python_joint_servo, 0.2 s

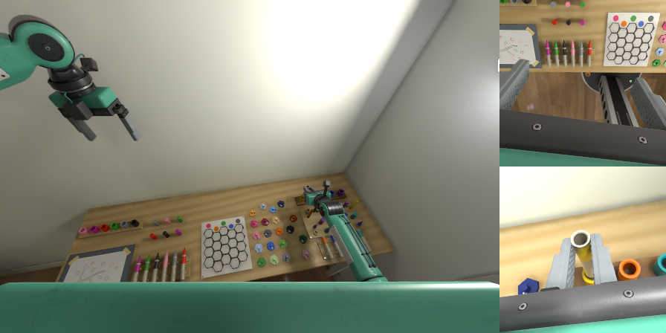R joints 1 20 -10 86 22 -25 -3, 638 -303 133, 84 14 -52, 17 -99 0, 18. L joints 119 67 -104 112 105 -97 45, 502 366 599, 0 0 -100, 0 -100 0, 110. Torso joints 923. Base. Head 0 49. Camera 132 1 902, 65 0 -76, 0 -100 0
right.servo_j([0.017, 0.344, -0.181, 1.510, 0.384, -0.438, -0.049])
right.gripper.move(0.018)
left.servo_j([2.079, 1.169, -1.819, 1.960, 1.836, -1.701, 0.785])
left.gripper.move(0.110)
torso.move(0.923)
base.move(0.000, 0.000, 0.000)
head.move(-0.002, 0.861)

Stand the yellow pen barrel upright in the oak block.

right.servo_j([0.025, 0.348, -0.193, 1.479, 0.402, -0.411, -0.053])
right.gripper.move(0.012)
left.servo_j([2.079, 1.168, -1.819, 1.959, 1.836, -1.701, 0.785])
